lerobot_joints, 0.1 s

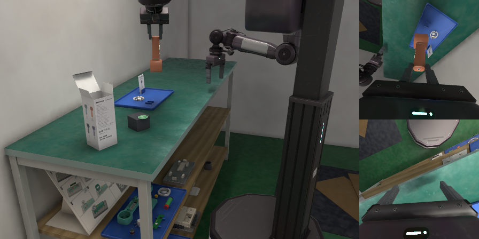R joints -6 -6 1 107 -30 -102 28, 410 -167 61, 0 0 -100, 0 100 0, 110. L joints 72 66 -62 118 -73 -2 90, 492 182 301, 33 -38 -87, 76 65 0, 32. Torso joints 820. Base. Camera -417 1181 473, 57 -73 -38, -79 -62 0
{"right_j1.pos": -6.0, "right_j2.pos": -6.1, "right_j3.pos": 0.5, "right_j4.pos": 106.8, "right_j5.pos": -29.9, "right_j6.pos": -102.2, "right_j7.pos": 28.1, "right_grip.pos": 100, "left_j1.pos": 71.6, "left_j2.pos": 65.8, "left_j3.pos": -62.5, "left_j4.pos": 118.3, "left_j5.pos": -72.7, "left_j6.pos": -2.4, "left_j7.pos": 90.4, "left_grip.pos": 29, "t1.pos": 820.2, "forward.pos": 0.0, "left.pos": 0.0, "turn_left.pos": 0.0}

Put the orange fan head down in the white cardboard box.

{"right_j1.pos": -6.0, "right_j2.pos": -6.1, "right_j3.pos": 0.5, "right_j4.pos": 106.7, "right_j5.pos": -29.9, "right_j6.pos": -102.2, "right_j7.pos": 28.2, "right_grip.pos": 100, "left_j1.pos": 70.2, "left_j2.pos": 76.8, "left_j3.pos": -59.7, "left_j4.pos": 124.6, "left_j5.pos": -71.6, "left_j6.pos": 0.0, "left_j7.pos": 94.7, "left_grip.pos": 0, "t1.pos": 820.2, "forward.pos": -0.1, "left.pos": -0.3, "turn_left.pos": 0.0}
